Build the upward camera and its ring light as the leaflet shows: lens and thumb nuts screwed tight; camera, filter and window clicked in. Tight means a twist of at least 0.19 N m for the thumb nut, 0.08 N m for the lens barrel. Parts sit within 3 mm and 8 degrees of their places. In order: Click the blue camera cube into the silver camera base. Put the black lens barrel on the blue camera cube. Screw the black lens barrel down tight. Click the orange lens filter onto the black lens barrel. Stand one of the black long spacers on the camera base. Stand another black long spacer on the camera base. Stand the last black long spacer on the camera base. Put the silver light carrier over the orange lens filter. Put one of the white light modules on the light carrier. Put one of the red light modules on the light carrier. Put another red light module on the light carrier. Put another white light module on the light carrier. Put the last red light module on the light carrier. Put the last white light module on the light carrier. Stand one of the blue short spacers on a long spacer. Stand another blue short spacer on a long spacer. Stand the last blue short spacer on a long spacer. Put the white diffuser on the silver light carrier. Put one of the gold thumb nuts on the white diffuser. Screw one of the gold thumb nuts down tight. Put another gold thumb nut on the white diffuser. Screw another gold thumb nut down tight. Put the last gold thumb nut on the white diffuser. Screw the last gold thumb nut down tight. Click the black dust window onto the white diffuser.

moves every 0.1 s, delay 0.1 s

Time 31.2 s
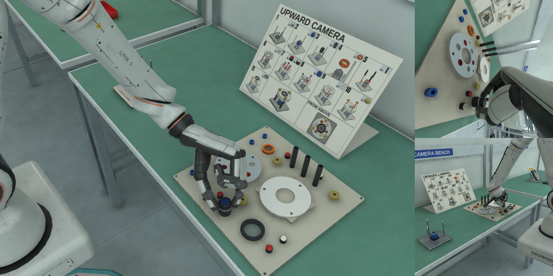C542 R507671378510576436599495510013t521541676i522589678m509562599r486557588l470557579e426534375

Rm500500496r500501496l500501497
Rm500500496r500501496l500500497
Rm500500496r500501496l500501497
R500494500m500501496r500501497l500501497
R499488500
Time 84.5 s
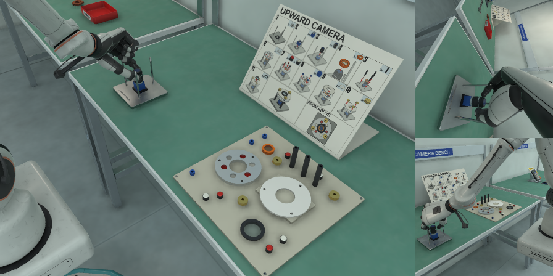C542 R440660502562577515484494599020t521537676i522596678m509562600r486557592l470556584e402536390

Rt500502500i499496499m500500505
Rt500504500i500494499
Rt500504500m500500503
Rt500504500i500501500
Rt500504500
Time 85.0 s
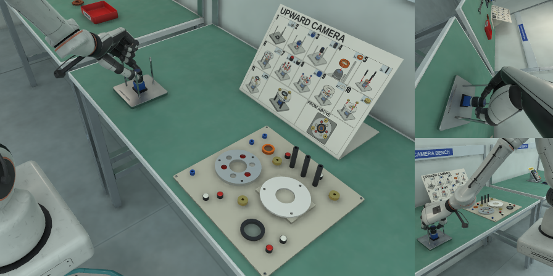C542 R440660502562577515484494599015t521541677i522592678m509562605r486557593l469556585e402536390

Rt500502499i500496499m500500499l501500499
Rt501507498i501491498m500500496r500501497l501500497
Rt501511497i501487497m500499495r500500496l501501496
R500499499500501500500i501489497m500500495r500500496l501501496
R499501499500507500500t501511497m500500495r500500496l501501496
R499502499500515500500m500500496r500500496l500501497
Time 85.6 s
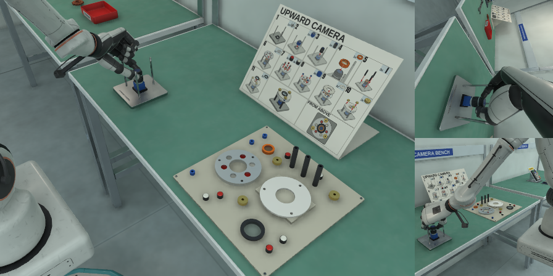C542 R440660502563577513486494599012t521543676i522591677m509562599r486557589l470557580e401536391

R498502501500523499500m500500496r500501496l500500497
R498502502500528499500m500500496r499501496l500501497
R498502504499532500500m500500496r499501496l500501497
R499501505499535500500m500500496r499501496l500501497
R500501505499535500500
